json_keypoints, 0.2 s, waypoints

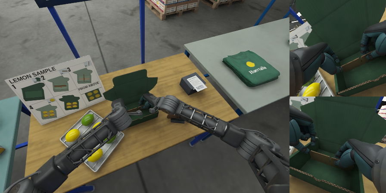R 579 -147 54, 10 42 -90, 99 -1 11, 0, tips 15 40 124, 24 53 125, 6 53 125, -10 43 55. L 579 -39 83, 13 -8 -99, -99 -4 -13, 8, tips 15 -30 125, 15 -63 125, 6 -44 74, -10 -40 66. Camera 226 -26 728, 51 -20 -83, -37 -93 0
{"right": {"points": [566.6, -197.6, 162.3, 568.8, -146.6, 53.2, 588.7, -146.8, 55.4], "thumb": [14.8, 40.2, 124.1], "index": [23.7, 53.4, 125.3], "middle": [5.8, 52.9, 125.3], "ring": [-9.9, 43.2, 55.5]}, "left": {"points": [564.0, -29.0, 201.8, 565.5, -39.5, 81.5, 593.4, -38.4, 85.0], "thumb": [15.1, -30.3, 124.5], "index": [15.4, -63.0, 125.5], "middle": [6.2, -43.7, 74.0], "ring": [-9.9, -40.3, 65.7]}}

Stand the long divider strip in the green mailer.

{"right": {"points": [566.3, -197.6, 157.3, 568.6, -146.5, 48.3, 588.5, -146.7, 50.5], "thumb": [16.2, 56.2, 118.0], "index": [22.0, 46.1, 122.4], "middle": [5.6, 45.0, 121.6], "ring": [-9.8, 43.2, 55.4]}, "left": {"points": [563.8, -34.3, 183.8, 565.5, -44.9, 63.5, 593.5, -43.9, 67.1], "thumb": [15.0, -30.4, 124.5], "index": [15.4, -63.6, 125.4], "middle": [6.1, -43.6, 73.9], "ring": [-9.9, -40.3, 65.6]}}
